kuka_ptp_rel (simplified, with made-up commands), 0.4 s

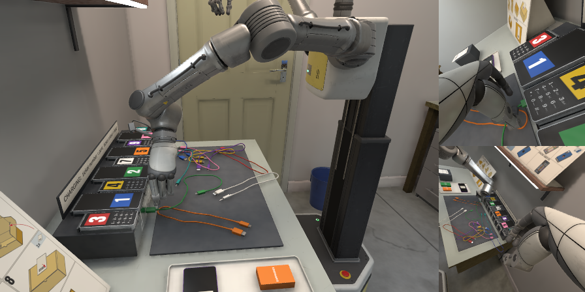R joints -25 136 63 114 142 -55 12, 478 -167 518, -12 12 -99, 72 69 0, 23, tips 15 31 134, 25 70 135, 6 71 135, -11 71 131. L joints 88 58 -120 64 -97 72 -50, 670 510 59, 8 4 -100, 17 -99 -3, 12, tips 16 -31 122, 18 -71 123, 7 -47 79, -11 -44 70. Torso joints 768. Base. Camera 516 1117 487, -1 -91 -41, -100 1 0

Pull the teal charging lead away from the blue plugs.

R: PTP_REL {A1 -0.29, A2 0.30, A3 0.03, A4 -0.35, A5 0.10, A6 0.04, A7 -0.21}
R: GRIP(23.3)
L: PTP_REL {A1 7.83, A2 4.10, A3 -0.14, A4 13.14, A5 -2.53, A6 4.06, A7 1.18}
L: GRIP(11.8)
L: SET_middle({middle_x 0.0, middle_y 0.0, middle_z 1.2})
L: SET_ring({ring_x 0.0, ring_y 0.4, ring_z 1.2})
